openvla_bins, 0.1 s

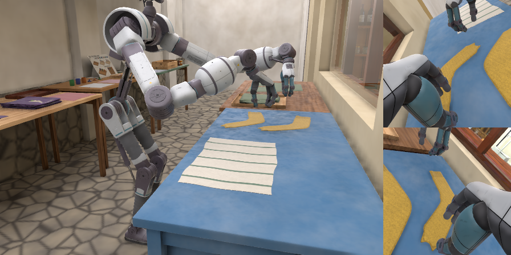R 348 -121 1531, 1 96 28, 95 -10 30, 45, tips 21 25 153, 30 91 155, 6 91 154. L 541 -203 1778, 0 96 28, 3 -28 96, 46, tips 21 -25 153, 30 -91 155, 6 -91 154. Base. Camera 1272, -2 -96 -28

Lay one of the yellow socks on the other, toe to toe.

136 133 135 128 131 129 98 128 128 128 128 128 128 128 128 128 140 137 119 128 133 129 97 128 128 128 128 128 128 128 128 128 128 128 128
